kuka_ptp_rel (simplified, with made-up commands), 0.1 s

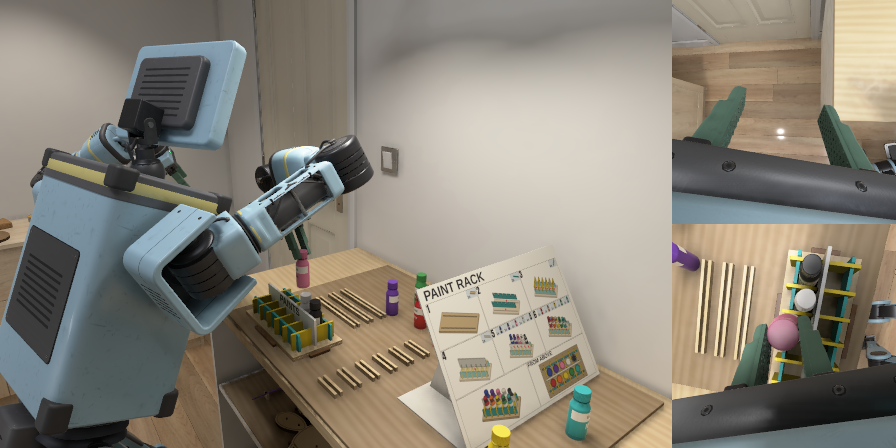R joints 142 19 -108 109 -73 98 -12, 422 -123 217, 4 -41 -91, -100 -10 0, 26. L joints 114 86 -52 130 -90 93 13, 414 396 339, 57 0 -82, -41 -86 -29, 70. Torso joints 425. Base. Camera -354 -932 651, 71 63 -30, 66 -75 -1

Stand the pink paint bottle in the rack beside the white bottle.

R: PTP_REL {A1 -0.95, A2 -0.43, A3 -0.61, A4 0.74, A5 -0.80, A6 -0.96, A7 1.19}
R: GRIP(0.0)
L: PTP_REL {A1 -0.12, A2 0.17, A3 -0.09, A4 0.07, A5 -0.02, A6 -0.19, A7 -0.05}
